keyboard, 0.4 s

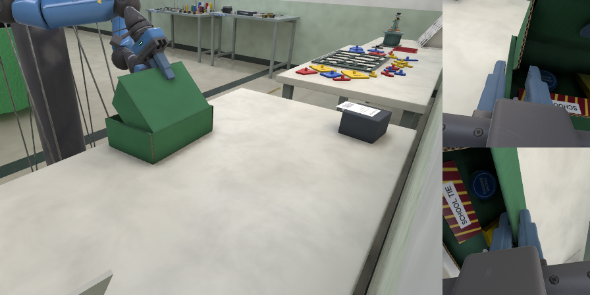R -140 234 852, 52 78 -35, 65 -62 -43, 10. L -144 288 959, 81 22 -54, -55 0 -83, 26. Base. Camera 408, 2 47 88, 100 -4 0

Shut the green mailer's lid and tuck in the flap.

R> a20 f29 w9 k9 l13 z26 L> d12 r4 w42 i8 j11
